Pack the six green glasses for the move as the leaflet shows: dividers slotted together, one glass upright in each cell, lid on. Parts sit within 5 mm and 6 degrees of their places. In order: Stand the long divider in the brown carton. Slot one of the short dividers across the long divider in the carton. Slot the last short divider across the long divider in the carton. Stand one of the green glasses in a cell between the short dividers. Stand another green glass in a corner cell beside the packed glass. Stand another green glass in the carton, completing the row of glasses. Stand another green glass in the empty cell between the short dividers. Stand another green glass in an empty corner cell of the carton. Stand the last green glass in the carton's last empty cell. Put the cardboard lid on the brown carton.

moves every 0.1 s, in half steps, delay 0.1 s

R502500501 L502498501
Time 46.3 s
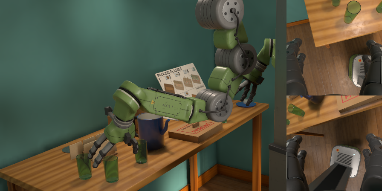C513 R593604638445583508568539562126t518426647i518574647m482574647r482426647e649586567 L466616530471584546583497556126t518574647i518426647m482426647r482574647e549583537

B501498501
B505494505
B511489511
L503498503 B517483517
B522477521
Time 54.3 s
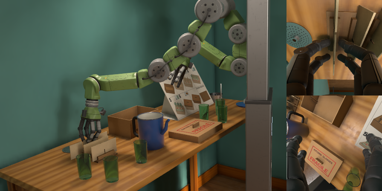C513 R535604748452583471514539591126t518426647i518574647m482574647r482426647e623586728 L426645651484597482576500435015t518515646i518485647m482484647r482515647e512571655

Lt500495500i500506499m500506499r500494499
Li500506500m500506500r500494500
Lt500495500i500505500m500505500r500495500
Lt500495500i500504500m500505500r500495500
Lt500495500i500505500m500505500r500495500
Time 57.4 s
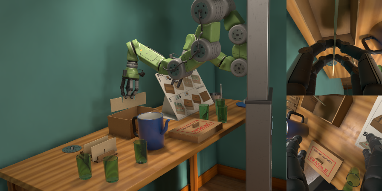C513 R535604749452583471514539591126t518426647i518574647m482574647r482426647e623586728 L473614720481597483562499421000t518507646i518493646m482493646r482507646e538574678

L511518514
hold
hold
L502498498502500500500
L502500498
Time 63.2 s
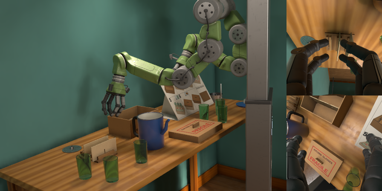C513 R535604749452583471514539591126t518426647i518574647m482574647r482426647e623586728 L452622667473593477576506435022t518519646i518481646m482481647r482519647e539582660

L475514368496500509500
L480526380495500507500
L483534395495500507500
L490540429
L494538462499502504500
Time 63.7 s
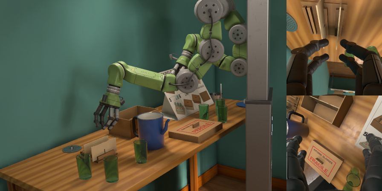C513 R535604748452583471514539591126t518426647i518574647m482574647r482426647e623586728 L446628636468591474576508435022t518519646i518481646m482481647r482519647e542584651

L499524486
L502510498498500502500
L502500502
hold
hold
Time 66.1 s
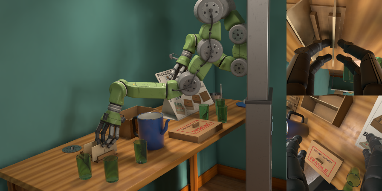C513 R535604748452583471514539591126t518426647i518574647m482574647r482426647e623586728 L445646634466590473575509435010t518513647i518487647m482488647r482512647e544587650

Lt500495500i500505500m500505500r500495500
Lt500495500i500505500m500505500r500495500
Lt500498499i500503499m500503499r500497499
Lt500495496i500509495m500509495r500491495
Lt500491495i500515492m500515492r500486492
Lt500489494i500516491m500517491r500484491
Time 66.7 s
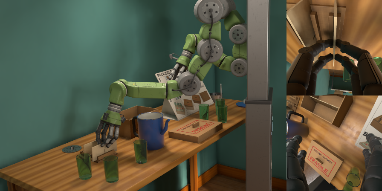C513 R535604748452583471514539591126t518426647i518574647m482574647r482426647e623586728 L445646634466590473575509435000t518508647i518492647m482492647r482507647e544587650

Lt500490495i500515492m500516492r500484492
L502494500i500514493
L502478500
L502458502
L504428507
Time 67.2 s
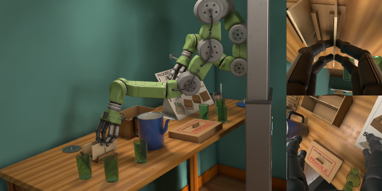C513 R535604748452583471514539591126t518426647i518574647m482574647r482426647e623586728 L445643634466590473575509435000t518507646i518493646m482493646r482507646e544587650

L506406517
L511392543
L518396570
L524416597
L527438615500504498500
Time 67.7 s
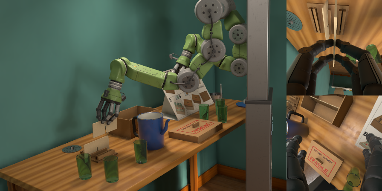C513 R535604748452583472514539591126t518426647i518574647m482574647r482426647e623586728 L447620644466590473575509435000t518507646i518493646m482493646r482507646e543584652

L532460626500520498500
L534474628497538496500
L539484629497554496500
L542488626497566496500
L547494621497572496500
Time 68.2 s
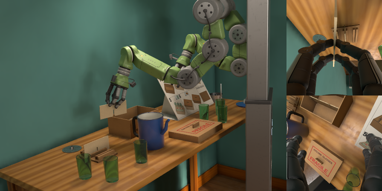C513 R535604749452583471514539591126t518426647i518574647m482574647r482426647e623586728 L455611677461590482553506416000t518507646i518493646m482493646r482507646e546582659

L548498617497574496500e520512510
Re500500500 L552502616496574499500
L556506615496574499500
L560508616496570499500
L562514616498562498500
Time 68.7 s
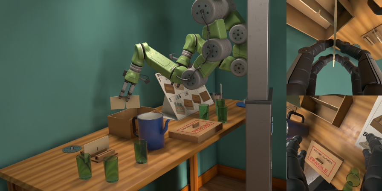C513 R535604749452583471514539591126t518426647i518574647m482574647r482426647e623586728 L468612707458591504492501400000t518507646i518493646m482493646r482507646e552584661

L559520610500546500500
L555526599500528500500
L541528571500514500500
L525528544
L512518520
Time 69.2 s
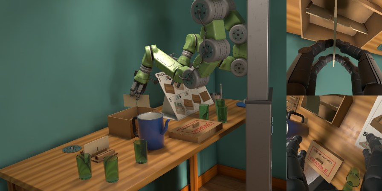C513 R535604749452583471514539591126t518426647i518574647m482574647r482426647e623586728 L481618731460591515464499407000t518507646i518493646m482493646r482507646e553584666

L505506505
hold
hold
hold
hold
L502512500
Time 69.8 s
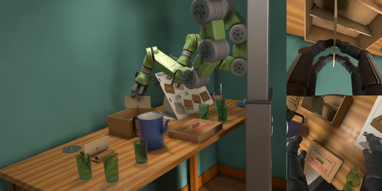C513 R535604749452583471514539591126t518426647i518574647m482574647r482426647e623586728 L482619733461591515464500407000t518507646i518493646m482493646r482507646e554584666

L502524500500502500500
L502532498498510500500
L500528498498518502500
L502524498500526502500
L502520498500530500500
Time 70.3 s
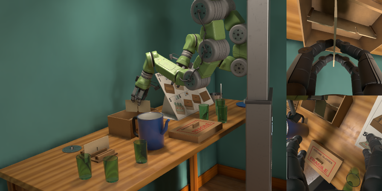C513 R535604749452583471514539591126t518426647i518574647m482574647r482426647e623586728 L482626733462591518456499410000t518507646i518493646m482493646r482507646e554586665

L502518498500532500500
L502520498500532500500
L502532498500522500500
L502544500500512500500
L502552500
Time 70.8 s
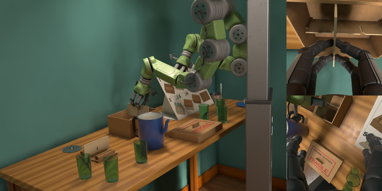C513 R535604749452583471514539591126t518426647i518574647m482574647r482426647e623586728 L482633733467591526436499423000t518507646i518493646m482493646r482507646e556587662

L502552498
L502550498
L502544498
L502532500
L502522498
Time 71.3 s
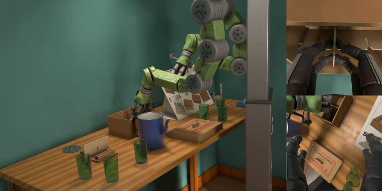C513 R535604749452583471514539591126t518426647i518574647m482574647r482426647e623586728 L482645733468591526435499424000t518507646i518493646m482493646r482507646e556589661

L502510500
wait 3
Lt500493497i500510495m500512494r500488494
Lt500498499i500504498m500504498r500496498
Lt500501500i500499500m500499500r500501500
Lt500501500i500499500m500499500r500501500
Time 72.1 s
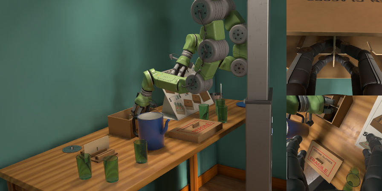C513 R535604749452583471514539591126t518426647i518574647m482574647r482426647e623586728 L482647733467591527435499424000t518508646i518492646m482492646r482508646e556589661

Lt500502500i500498500m500498500r500502500
Lt500502500i500498500m500498500r500502500
Lt500506500i500495500m500494500r500506500
Li500495500
hold
Li500497500
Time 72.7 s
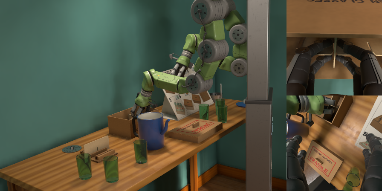C513 R535604749452583471514539591126t518426647i518574647m482574647r482426647e623586728 L482648733467591526435499424010t518514646i518487646m482487646r482513646e556589661

Lr500501500
hold
hold
L502482500t500504500i500496500m500496500r500504500
L500464498
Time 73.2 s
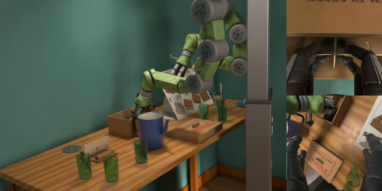C513 R535604749452583471514539591126t518426647i518574647m482574647r482426647e623586728 L482647733467591526435499424014t518515646i518485646m482485646r482515646e556589661

L499442494500498500500
L495428485500494498500
L479422459499482496500e490494500
L463428430498470492500e485494499
L451442408498458490500e483492497
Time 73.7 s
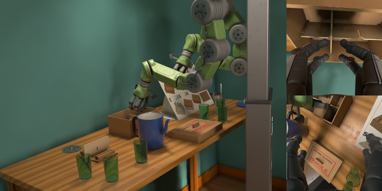C513 R535604749452583471514539591126t518426647i518574647m482574647r482426647e623586728 L480633729467591525439500421022t518519646i518481646m482481646r482518646e556588661

L444460397498450488500e477488499
L443476389496444489500e473490497
L440484388494440491500
L442492387495436495500
L443496389493434497500
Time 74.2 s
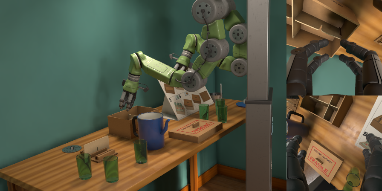C513 R535604749452583471514539591126t518426647i518574647m482574647r482426647e623586728 L466624703468594509479502402022t518519646i518481646m482481646r482519646e550585660

L443500389494432499500
L442504387494432501500
L440506388495436505500
L441508390493438507500
L443510389494442509500
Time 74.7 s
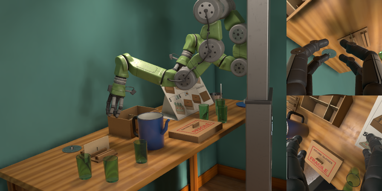C513 R535604749452583471514539591126t518426647i518574647m482574647r482426647e623586728 L451624674470595487535498407022t518519646i518481646m482481646r482519646e541583659

L445512391494448511500
L451518398494456511500
L455524411494464509500
L469528437495476507500
L482526463497486507500
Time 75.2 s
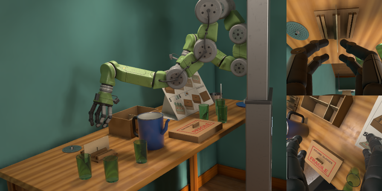C513 R535604748452583471514539591126t518426647i518574647m482574647r482426647e623586728 L437628648473592471571499430022t518519646i518481646m482481646r482519646e530580655

L495518485
L499506496
hold
L502498500
L502502500t500499500i500502500m500502500r500498500
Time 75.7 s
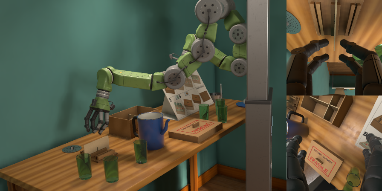C513 R535604748452583471514539591126t518426647i518574647m482574647r482426647e623586728 L435632643472590468576500435022t518519646i518481646m482481646r482519646e529580654

L502518500t500496500i500504500m500504500r500496500
L502534500
L504550501t500498500i500504499m500504499r500496499
L504554501i500501500m500501500r500499500
L504546501t500498500i500503499m500504499r500496499
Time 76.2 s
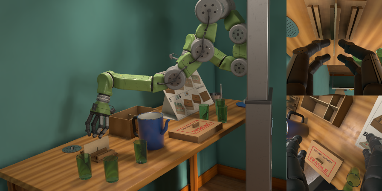C513 R535604748452583471514539591126t518426647i518574647m482574647r482426647e623586728 L435639643472590468576500434015t518515646i518485646m482485646r482515646e529581654

L504530499t500494498i500509497m500510497r500491497
L502514500t500499500i500501500m500501500r500499500
L502502500t500502501i500497502m500497501r500504502
Lm500494502r500506502
hold
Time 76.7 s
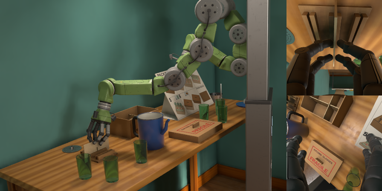C513 R535604748452583471514539591126t518426647i518574647m482574647r482426647e623586728 L435646643472590468576500434009t518513646i518488645m482489645r482511645e529582654

Li500499500
Lt500496500i500504500m500503500r500496500
Lt500495500i500505500m500505500
Lt500495500i500505500
Lt500495500i500506500m500505500r500495500
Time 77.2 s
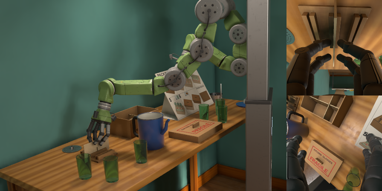C513 R535604748452583471514539591126t518426647i518574647m482574647r482426647e623586728 L435646643472590468575500434009t518512647i518488647m482488647r482512646e529582654

Lt500495500i500505500m500505500r500495500
Lt500495500i500505500m500505500
Lt500500499i500501500m500501500
Lt500496497i500508496m500506497r500494497
L502500500t500491495i500514493m500512494r500488494
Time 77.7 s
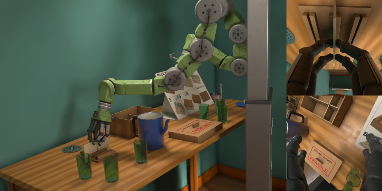C513 R535604748452583471514539591126t518426647i518574647m482574647r482426647e623586728 L435646643472590468575500434000t518508647i518491648m482492647r482509647e529582654

Lt500487494i500518491m500517491r500484492
Lt500488495i500517492m500516492
hold
hold
L502482500
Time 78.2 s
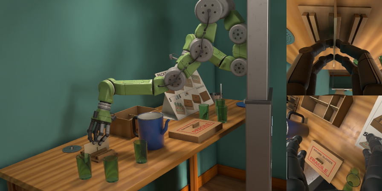C513 R535604748452583471514539591126t518426647i518574647m482574647r482426647e623586728 L435646643472590468575500434000t518507646i518493647m482493646r482507646e529582654

L502462502
L506438509
L515424523
L524414548
L538418574500502498500e517498521
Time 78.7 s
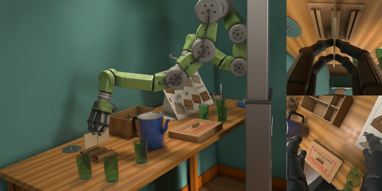C513 R535604748452583471514539591126t518426647i518574647m482574647r482426647e623586728 L437633646472590468575500434000t518507646i518493647m482493646r482507646e531581655

L547428590500510498500e522500526
L551440600500520498500e529504523
L552452604500538500500
L554462603502554498500
L551470600502564498500
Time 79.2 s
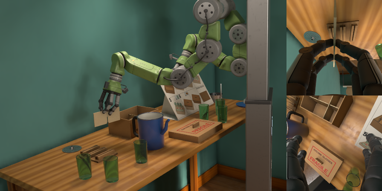C513 R535604749452583471514539591126t518426647i518574647m482574647r482426647e623586728 L448617670466590474561500421000t518507646i518493647m482493646r482507646e538581660

L548480596502566498500
L546490595500568500500
L546496595500568500500
L546506597502568500500
L545512599502566498500
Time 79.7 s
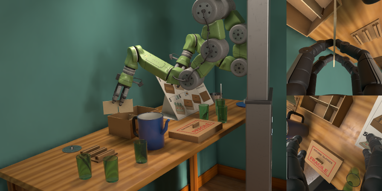C513 R535604748452583471514539591126t518426647i518574647m482574647r482426647e623586728 L460614695458590496507499400000t518507646i518493647m482493646r482507646e548584661

L542516596502560498500
L538518588502548500500
L529522563502532500500
L521522541502520500500
L510512518
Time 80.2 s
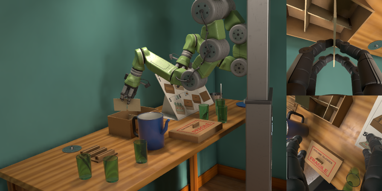C513 R535604749452583471514539591126t518426647i518574647m482574647r482426647e623586728 L469618717461591514466500406000t518507646i518493647m482493646r482507646e551585662

hold
hold
hold
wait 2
L502500498
hold
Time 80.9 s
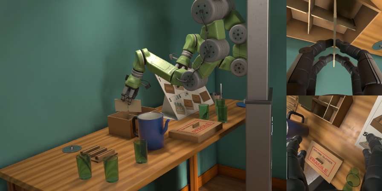C513 R535604749452583471514539591126t518426647i518574647m482574647r482426647e623586728 L469620718461591516463501407000t518507646i518493647m482493646r482507646e552585662

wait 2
L502510500
L500524500498504502500
L500530500498510502500
L502528500500518502500
L502524498500526502500
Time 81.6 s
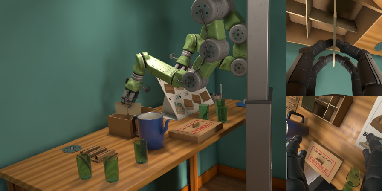C513 R535604749452583471514539591126t518426647i518574647m482574647r482426647e623586728 L469624718461591517459500409000t518507646i518493647m482493646r482507646e552586662

L502520498500532502500
L502518498500534502500
L504520497500532502500
L502532498500522500500
L502544500
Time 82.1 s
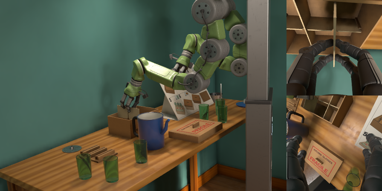C513 R535604749452583471514539591126t518426647i518574647m482574647r482426647e623586728 L469630718466590527436499423000t518507646i518493647m482493646r482507646e554588659

L502552500500502500500
L502552500
L502550500
L502544498
L504534497
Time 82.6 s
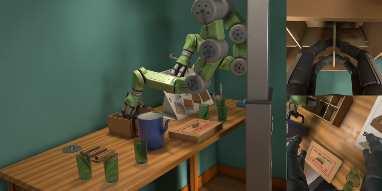C513 R535604749452583471514539591126t518426647i518574647m482574647r482426647e623586728 L469644718467590528434499424000t518507646i518493647m482493646r482507646e554589658

L502520500
L502508500
L502502500
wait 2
Lt500495498i500509496m500508497r500492497
Lt500500501i500501500m500501500r500499500
Lt500501500i500499500m500499500r500501500
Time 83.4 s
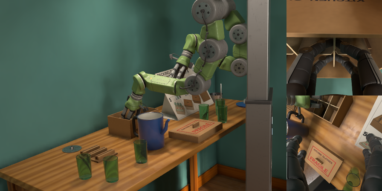C513 R535604749452583471514539591126t518426647i518574647m482574647r482426647e623586728 L469647718467590528435499424000t518507646i518493647m482493646r482507646e555590658

Lt500502500i500498500m500498500r500502500
Lt500502499m500498499r500502499
Lt500503500i500497500m500497500r500503500
Lt500506500i500494500m500494500r500506500
hold
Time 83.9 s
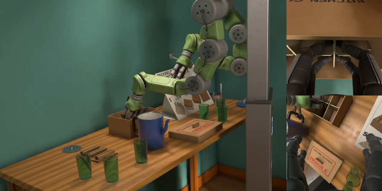C513 R535604749452583471514539591126t518426647i518574647m482574647r482426647e623586728 L469648718467590528435499424004t518510646i518490647m482490646r482510646e555590658

hold
hold
hold
hold
hold
